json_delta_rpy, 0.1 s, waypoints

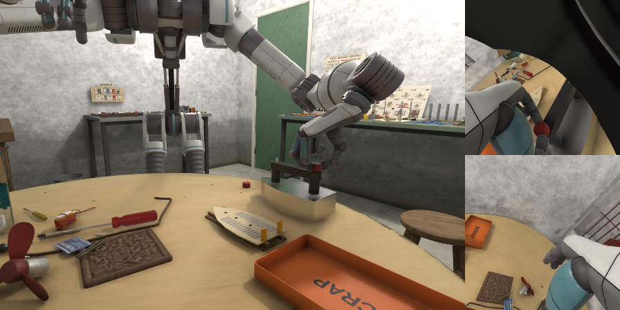R 614 -212 422, 0 0 -100, 100 0 0, 119, tips 21 -14 152, 30 130 154, 6 130 155. L 662 310 114, -1 0 -100, 18 98 0, 10, tips 25 -36 132, 26 -78 135, 9 -54 87. Base. Camera 1236 -54 291, -95 25 -21, 25 97 0

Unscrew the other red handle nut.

{"right": {"position": {"x": -1.0, "y": 1.0, "z": 1.5}, "rotation": {"roll": 0.1, "pitch": 0.0, "yaw": 0.0}}, "left": {"position": {"x": -0.6, "y": 1.8, "z": 0.2}, "rotation": {"roll": 0.0, "pitch": 0.0, "yaw": 25.5}, "grip": 0.00, "thumb": {"thumb_x": 0.2, "thumb_y": -4.1, "thumb_z": -1.0}, "index": {"index_x": 0.9, "index_y": 6.5, "index_z": -2.2}, "middle": {"middle_x": 0.0, "middle_y": 0.0, "middle_z": -4.0}}, "base": {"forward": 0.2, "left": 0.1, "turn_left": 0.0}}
